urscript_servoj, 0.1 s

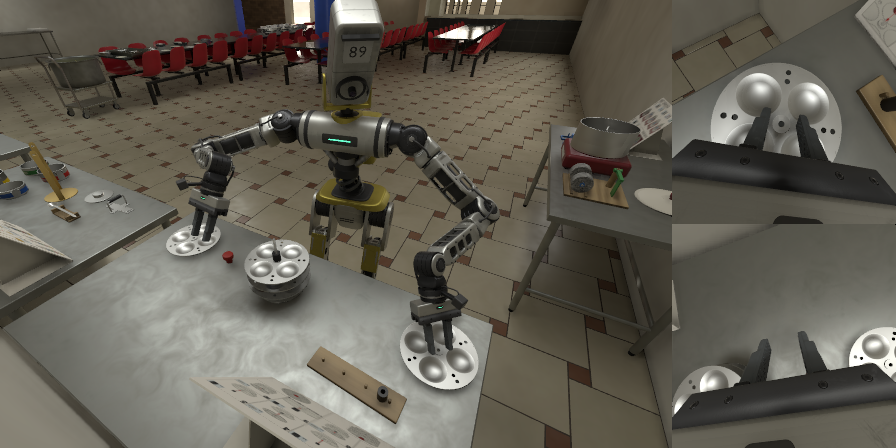R joints 56 61 -50 121 -130 90 62, 484 -292 193, 54 -13 -83, -24 -97 0, 39. L joints 28 54 -37 98 -152 75 65, 512 402 38, 47 31 -82, 56 -83 0, 37. Torso joints 417. Base. Camera 1003 310 740, -75 -28 -60, -34 94 -1
servoj([0.9739, 1.0665, -0.8792, 2.1075, -2.2703, 1.5742, 1.0847]) # right
rq_move(164) # right
servoj([0.4849, 0.9394, -0.6382, 1.7137, -2.6597, 1.3143, 1.1361]) # left
rq_move(170) # left
set_torso([0.417])
set_base([0.000, 0.000, 0.0000])

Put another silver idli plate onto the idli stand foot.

servoj([0.4841, 0.9329, -0.6383, 1.7135, -2.6699, 1.3262, 1.1531]) # left
